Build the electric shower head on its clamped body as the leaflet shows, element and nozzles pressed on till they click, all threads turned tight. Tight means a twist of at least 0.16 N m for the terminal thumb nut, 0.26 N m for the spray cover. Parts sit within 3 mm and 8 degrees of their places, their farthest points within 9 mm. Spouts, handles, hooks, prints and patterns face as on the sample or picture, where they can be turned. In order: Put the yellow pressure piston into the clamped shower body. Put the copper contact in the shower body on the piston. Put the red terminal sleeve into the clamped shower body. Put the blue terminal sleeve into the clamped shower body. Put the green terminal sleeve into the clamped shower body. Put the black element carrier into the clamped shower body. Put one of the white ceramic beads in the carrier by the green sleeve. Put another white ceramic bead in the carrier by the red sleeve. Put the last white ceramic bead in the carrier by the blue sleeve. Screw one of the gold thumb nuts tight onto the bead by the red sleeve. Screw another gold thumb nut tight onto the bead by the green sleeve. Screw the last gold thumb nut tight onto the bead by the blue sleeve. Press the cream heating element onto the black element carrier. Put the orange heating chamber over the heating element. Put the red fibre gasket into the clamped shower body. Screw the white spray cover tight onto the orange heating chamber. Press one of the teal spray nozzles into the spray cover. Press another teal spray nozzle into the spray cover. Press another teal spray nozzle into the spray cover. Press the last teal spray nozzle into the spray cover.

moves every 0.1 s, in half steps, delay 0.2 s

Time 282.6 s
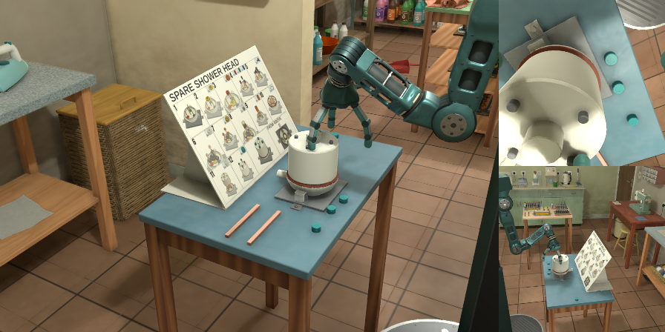C529 R546650562500600500504500400141t500421653i568539653m432539653e601621525

R480502566
R501502570m501499500
R520500567m502499500
R539500556
R553500544m503498500
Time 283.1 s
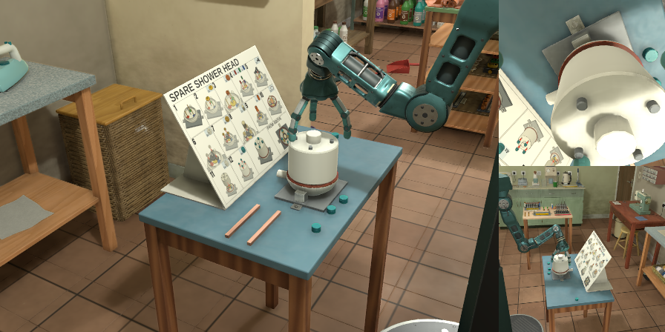C529 R540650578500600499504499400142t500421653i568539653m430540652e594619532

R563500525
R569500507
R568502485
R562502468
R548500452
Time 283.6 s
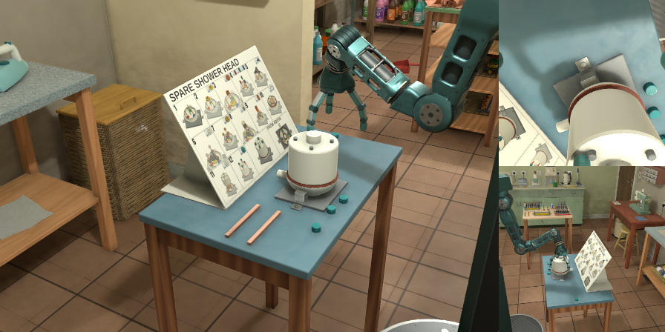C529 R555650586500600500504500400140t500421653i568539653m433539652e604621530

R533500440
R514502433m500500501
R496502430
R476502437m499500500
R458502447
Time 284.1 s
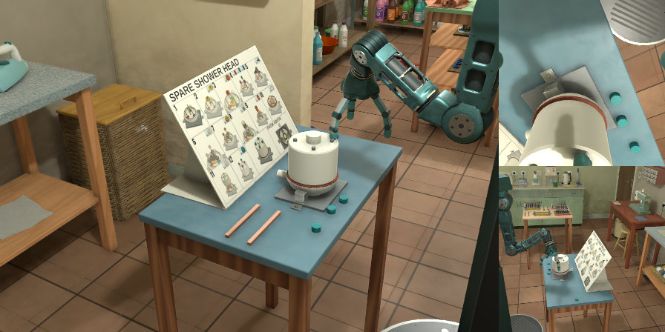C529 R565650571500600501504501400140t500421653i568539653m433539653e615623521

R442502462
R434502477
R431502498
R432502515
R442502536
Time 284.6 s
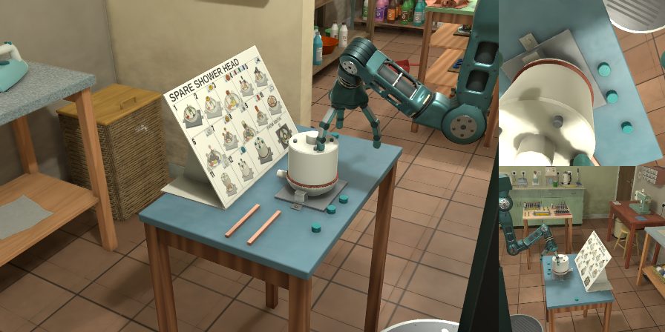C529 R551651561500600500504500400140t500421653i568539653m432539652e606622523

R453502550
R471502553
R487502547
R499502533
R502500521
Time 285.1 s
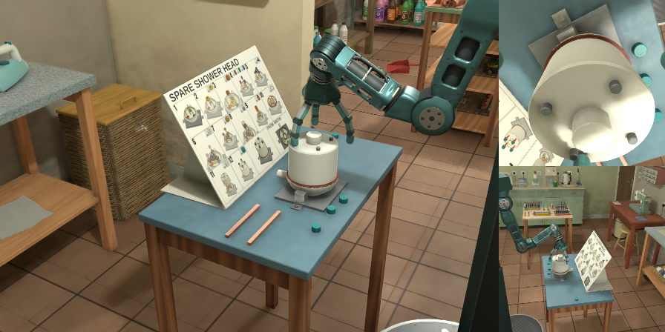C529 R539651571500600500504500400141t500421653i568539653m432540652e595619530

R503500510
Rm501499501
hold
Rm502499501
R500498500m502499501
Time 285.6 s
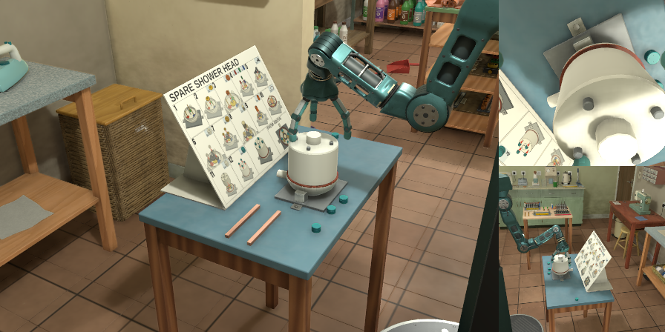C529 R540651575500600500504500400141t500421653i568539653m431540652e594619531

R500490500
R499478498500496500500m502499501
R497472490500480500500
R492472478500462500500
R489482462500448500500m499500499
R484494450500440500500
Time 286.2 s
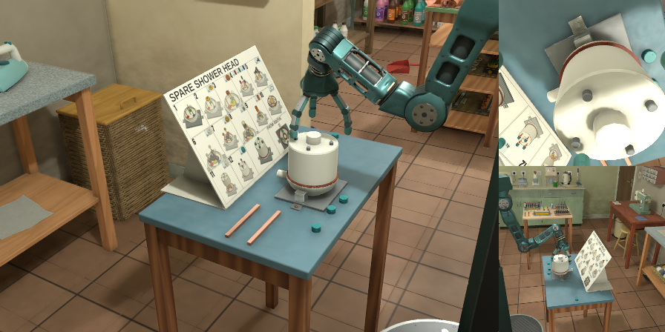C529 R539646574500600500514500401140t500421653i568539653m433539653e594619530

R484512453500436500500
R486530462498438501500
R493548480498456501500
R499560493498474501500
R502552499
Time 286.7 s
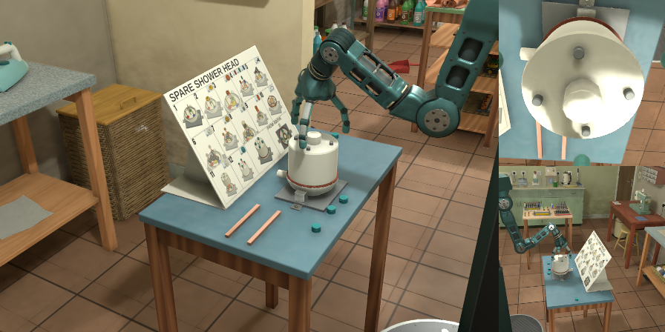C529 R535649563500600500563500422140t500421653i568539653m432539652e601621526

R500536500
R500518500500500500500
R500506500
hold
hold
